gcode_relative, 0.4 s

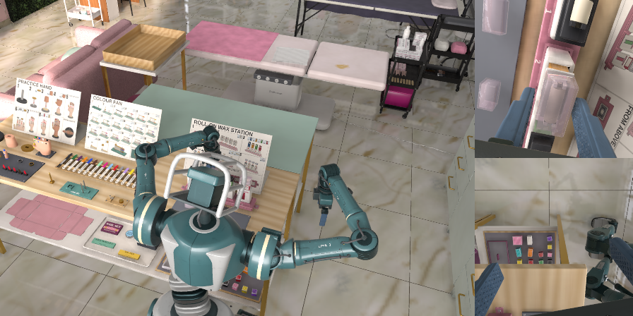R 377 -359 241, 0 -2 -100, -97 -23 0, 110. L 545 179 161, 0 0 -100, 100 1 0, 40. Base. Camera -857 -374 1466, 74 23 -63, 32 -95 4

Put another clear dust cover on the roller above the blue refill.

T2 G91 G1 X-45.9 Y24.2 Z34.0 A0.0 B0.0 C0.5 S45.6
